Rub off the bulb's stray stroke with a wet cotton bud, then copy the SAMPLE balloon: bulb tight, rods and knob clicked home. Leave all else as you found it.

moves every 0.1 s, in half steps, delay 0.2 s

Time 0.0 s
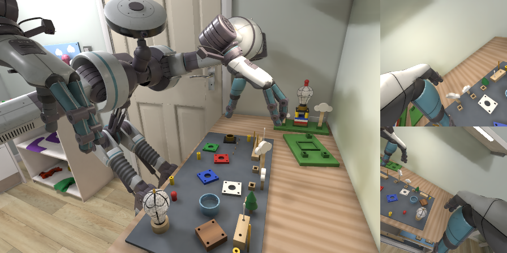C524 R442534330501600500585499447119t521486652i530630654m506630655e332553346 L543554383500600500415500552119t522514652i530370654m506370654e575514498

hold
L491496491500496500500
L479490475500488498500
L467482461498484498500e474476436
Re500502500 L462480452498480498500e464446435
L465482459500482498500e461426444
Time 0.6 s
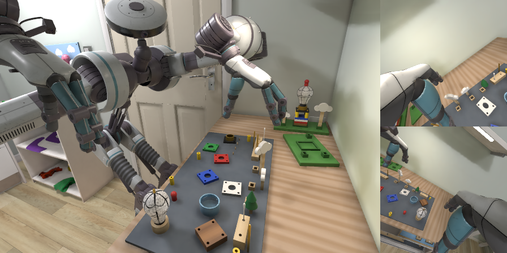C524 R442533330501600500585499447119t521486652i530630654m506630655e332553346 L540553380500600500412500547119t522514652i530370654m506370654e573513494

L472484468500486498500e463426459
L484492482498490498500e477452479
Le489476492
hold
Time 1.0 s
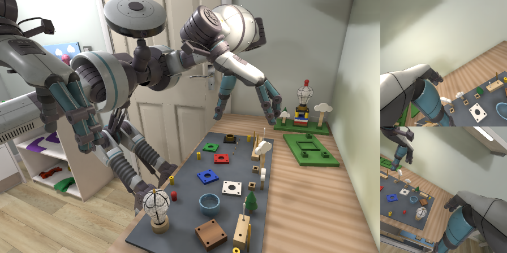C524 R442534330501600500585499447119t521486652i530630654m506630655e332553346 L533549372501600500407501537119t522514652i530370654m506370654e566500482

hold
hold
hold
hold
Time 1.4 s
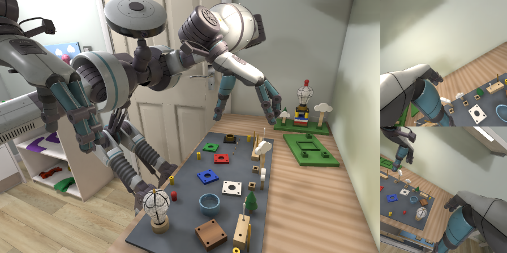C524 R442534330501600500585499447119t521486652i530630654m506630655e332553346 L533549372502600499407502535119t522514652i530370654m506370654e565497481

R500502500e495496503 Le500498500
Re495494505 Le500494500
Re495494507 Le500492500
L500502500
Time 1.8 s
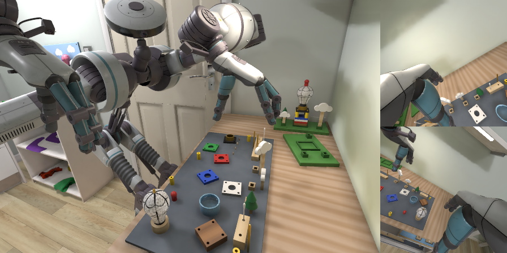C524 R442534330501600500585499447119t521486652i530630654m506630655e332553347 L533549372502600499407502536119t522514652i530370654m506370654e565497481

Re491490509 Le500490502
Re488488511 Le498486502
Re488484511 Le498482502
Re490488513 Le500486500
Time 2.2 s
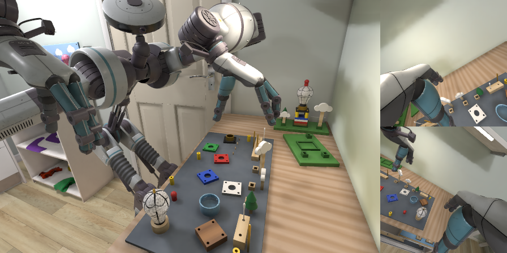C524 R442534330501600500585499447119t521486652i530630654m506630655e331552348 L533549372502600499407502536119t522514652i530370654m506370654e565496482

Re490488513 Le498484500
Re488484515 Le498480500
Re488484515 Le498482500
Re488482516 Le498480502
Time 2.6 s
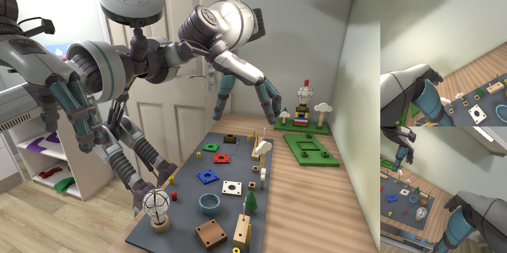C524 R442534330501600500585499447119t521486652i530630654m506630655e328549350 L533549372502600499407502536119t522514652i530370654m506370654e564492482

R500502502e485482518 Le498480500
Re485480518 L500502500e498478500
Re488480516 Le498478500
Re488482516 Le498478500
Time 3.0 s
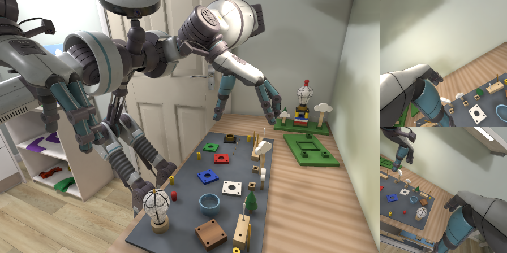C524 R442534330501600500585499447119t521486652i530630654m506630655e326545354 L533549372502600499407502536119t522514652i530370654m506370654e564488482

Re488482516 Le498478500
Re490480517 L500502500e498480500
Re487478518 Le496478499
Re487476518 Le496476499
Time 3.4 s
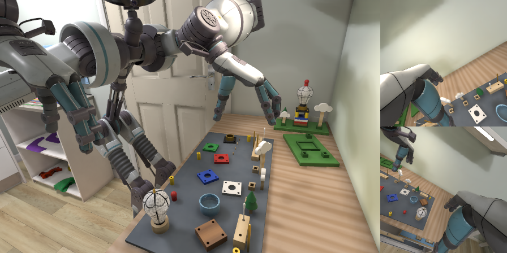C524 R442534330501600500585499447119t521486652i530630654m506630655e323541357 L533550372502600499407502536119t522514652i530370654m506370654e563483482

Re487476518 Le494476499
Re487476518 Le494474501
Re487474518 L500500500500500502500e492472501
Re487474518 Le492472501
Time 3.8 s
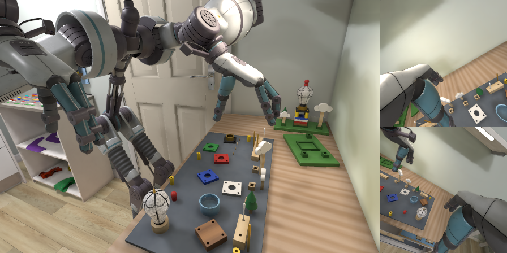C524 R442534330501600500585499447119t521486652i530630654m506630655e321536361 L533550372502600499407502536119t522514652i530370654m506370654e562478481

R500500502e487472518 Le490472501
Re487472518 Le488472500
Re488470516 Le486472500
Re490470517 Le486472500
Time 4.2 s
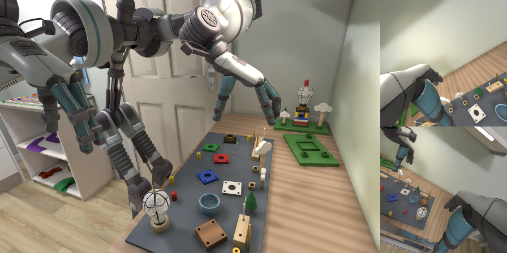C524 R442534330500600500585499447119t521486652i530630654m506630655e318530364 L533550372501600499407501536119t522514652i530370654m506370654e560472481

Re490470515 Le482470500
Re490470515 Le480468501
Re490468515 Le478466501
R500498500e488468513 L500498502e473464502
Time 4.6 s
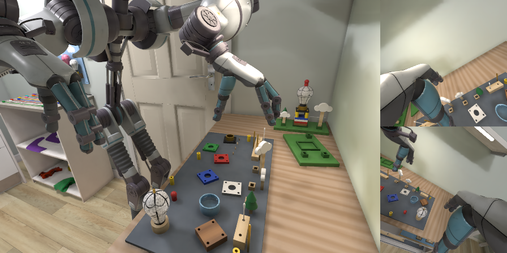C524 R442534330500600500585500447119t521486652i530630654m506630655e316524367 L533550372501600499406501535119t522514652i530370654m506370654e557466481

Re490470511 L500498502500500500500e473466502
Re493476509 Le475474503
Re493482507 L498502500e480482501
R500496500e495486505 L500498498e482484502
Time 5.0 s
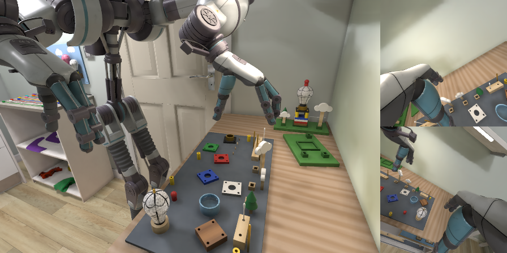C524 R442534330500600500585499447119t521486652i530630654m506630655e314517370 L533549372501600500407501535119t522514652i530370654m506370654e552459482

Re495488503 Le484484502
Re495490503 L500494500e485484504
L500496502e490488503
Le492490503
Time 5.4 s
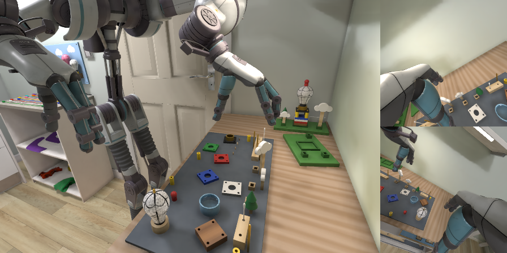C524 R442534330500600500585500447119t521486652i530630654m506630655e313513371 L533550372501600500407501536119t522514652i530370654m506370654e548455482

R502496500500500498500
hold
R500498500
hold
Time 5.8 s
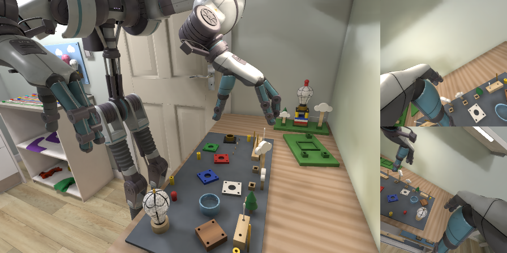C524 R442534330501600500585499447119t521486652i530630654m506630655e313512371 L533549372501600500407501536119t522514652i530370654m506370654e546454482

hold
hold
hold
L498498500
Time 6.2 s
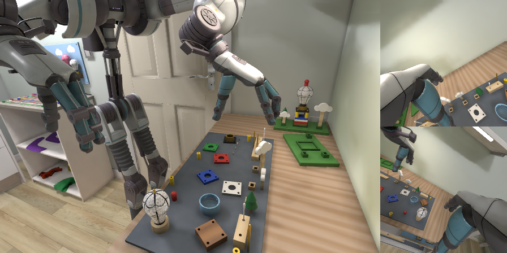C524 R442534330501600500585499447119t521486652i530630654m506630655e313513371 L533550372501600499407501536119t522514652i530370654m506370654e546454482

L492504503500502502500
L483510510501504506500
L472516516503504510500e508524515
L463522521504506515500e509536519
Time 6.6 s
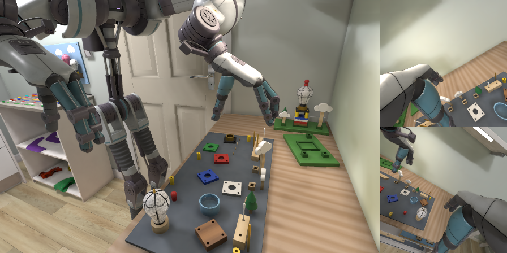C524 R442534330501600500585499447119t521486652i530630654m506630655e313513371 L532550372500600500407500536119t522514652i530370654m506370654e546454483

L452528526505508519500e511544522
L443530531507508523500e515548526
L435530536507510525500e516556532
L428528541504512529500e515562540
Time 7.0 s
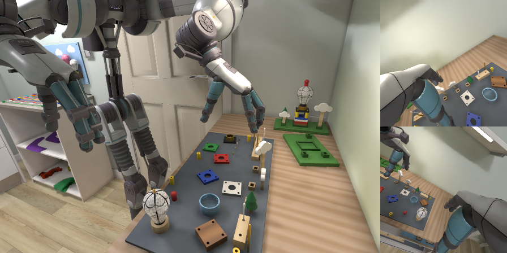C524 R442534330501600500585499447119t521486652i530630654m506630655e312512371 L523555377489599503409488540119t522514652i530370654m506370654e548460486

L426524542504514531500e514568546
L421520546504514533500e512574548
L421516548503514535500e509580552
L421510548501516534500e506582557
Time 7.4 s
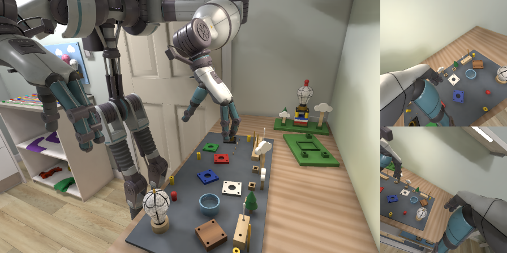C524 R442534330501600500585499447119t521486652i530630654m506630655e313512371 L507561386470595509417469547119t522514652i530370654m506370654e551473494

L423504544497516536500e500582559
L424502524493512539500e494586548
L427498500488508541500e483586536
L431498487488506541500e476588527
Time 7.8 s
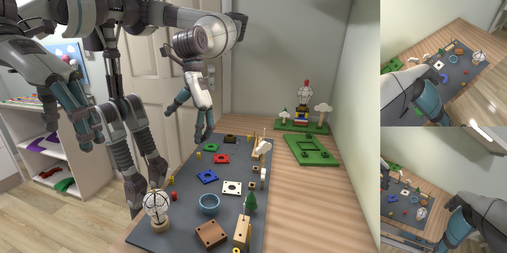C524 R442534330501600500585499447119t521486652i530630654m506630655e312513371 L489563395449585513433451556119t522514652i530370654m506370654e552490505

L440492484486502541500e474584529
L445490486484500540500e471586534
L455486490483500538500e471584536
L465482491481498536500e467576536
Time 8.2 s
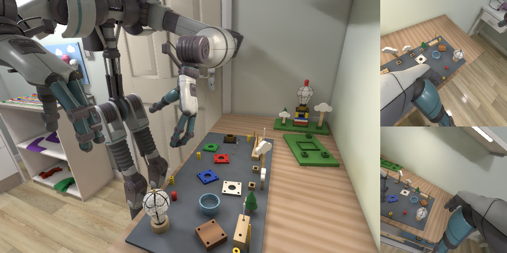C524 R442534330501600500585499447119t521486652i530630654m506630655e312512371 L475561393427568508451440563119t522514652i530370654m506370654e548507511

L471484492483496534500e465574536
L479482491484494530500e465568536
L500498500500500500500
hold
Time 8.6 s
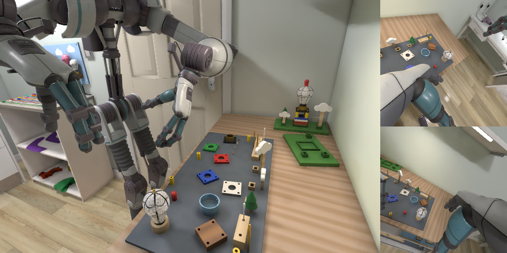C524 R442534330501600500585499447119t521486652i530630654m506630655e312512371 L468558391416554502462438568119t522514652i530370654m506370654e543521517

hold
hold
hold
L492490483500494500500
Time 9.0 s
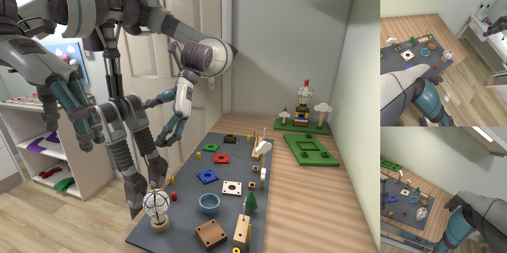C524 R442534330501600500585499447119t521486652i530630654m506630655e313512371 L468558391416554502462438568119t522514652i530370654m506370654e543521517

L485482464500490500500
L479472445500486500500
L476470436500482500500
L475470434500480500500
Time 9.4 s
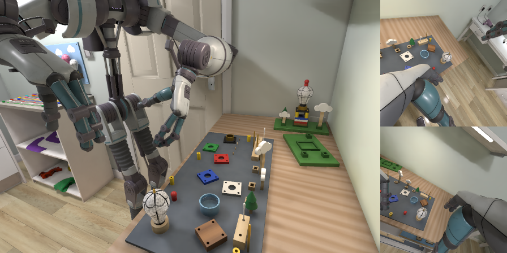C524 R442533330501600500585499447119t521486652i530630654m506630655e313512371 L466555386416554499459438567119t522514652i530370654m506370654e542520514

L478472440500482500500
L482478455498486500500
L488484468498490500500e494492473
L494492485
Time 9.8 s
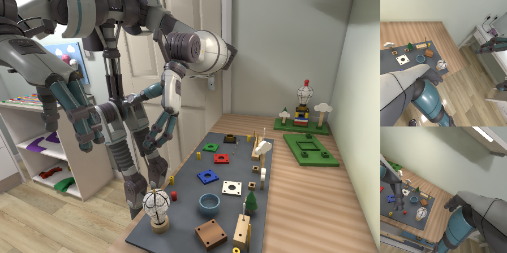C524 R442534330501600500585499447119t521486652i530630654m506630655e313512371 L462549373417554488451437561119t522514652i530370654m506370654e538520503

hold
hold
L500500500
hold
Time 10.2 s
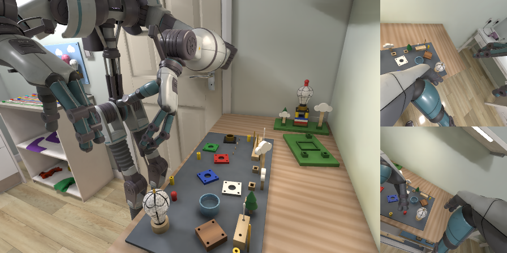C524 R442534330501600500585499447119t521486652i530630654m506630655e313512371 L460548370417554485449438559119t522514652i530370654m506370654e538519499

hold
hold
hold
L498500500e490516499
